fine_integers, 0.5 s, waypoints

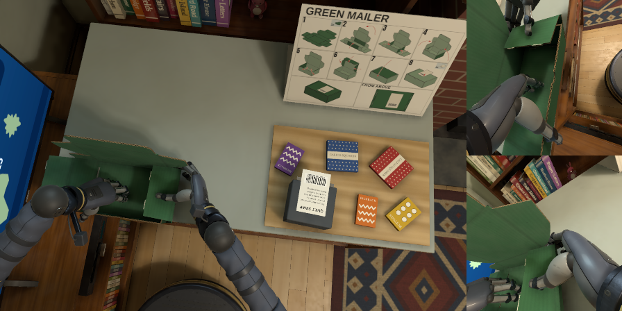R 580 70 237, 15 92 -37, 95 -23 -19, 79, tips 17 0 125, 21 92 125, 4 95 125, -11 101 121, -28 91 109. L 492 240 194, -19 22 -96, -61 74 29, 96, tips 16 18 121, 21 -104 125, 9 -110 124, -12 -107 122, -28 -103 103. Base. Camera 431 -125 1214, 24 3 -97, 12 -99 0
57959,6983,23736,-17258,-11823,-9744,7862,1684,-40,12483,2126,9180,12509,402,9464,12515,-1143,10135,12096,-2764,9080,10869,49156,24045,19395,10118,-28319,-4210,9600,1640,1797,12088,2099,-10418,12474,858,-10992,12354,-1248,-10667,12185,-2759,-10310,10292,0,0,0

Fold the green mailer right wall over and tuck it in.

57398,5653,23201,-19529,-9201,-11120,6758,1534,80,12493,2103,9138,12533,398,9428,12538,-1257,9873,12127,-2753,9012,10857,49136,24436,17933,10109,-27883,-4887,9600,1557,1545,12144,2089,-10440,12495,360,-12080,12226,-1242,-10663,12188,-2764,-10432,10187,21,0,0
